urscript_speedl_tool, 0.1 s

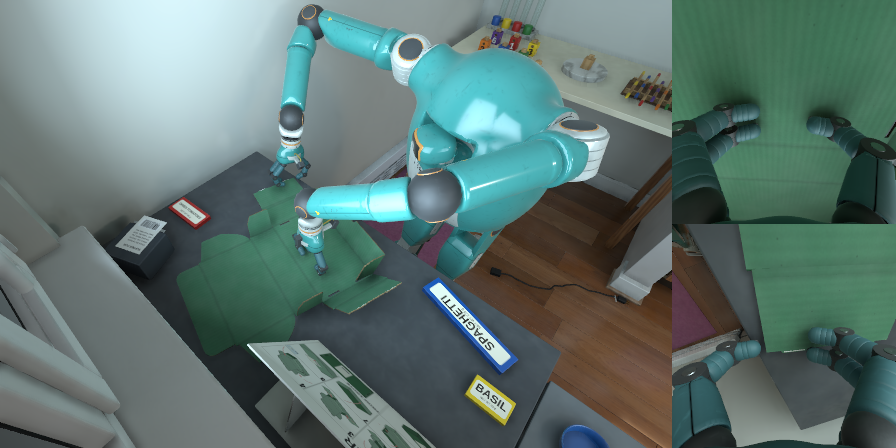R -149 831 877, -10 99 -7, -84 -13 -53, 46, tips 0 -32 130, 12 31 131, -12 31 131. L -62 835 562, -3 100 0, 53 2 -85, 46, tips 0 31 129, 12 -31 130, -12 -31 131. Base. Camera 838, 0 77 64, 100 -1 0

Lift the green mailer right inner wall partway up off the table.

speedl(in_tool([-0.002, 0.028, 0.004, 0.03, -0.01, 0.00]), a=5) # right
rq_move(161) # right
set_thumb([0.000, 0.000, 0.000]) # right
set_index([0.000, 0.000, 0.000]) # right
set_middle([0.000, 0.000, 0.000]) # right
speedl(in_tool([0.000, 0.000, 0.000, 0.00, 0.00, 0.00]), a=5) # left
rq_move(143) # left
set_thumb([0.000, 0.000, 0.000]) # left
set_index([0.000, 0.000, 0.000]) # left
set_middle([0.000, 0.000, 0.000]) # left
set_base([0.000, 0.000, 0.00])
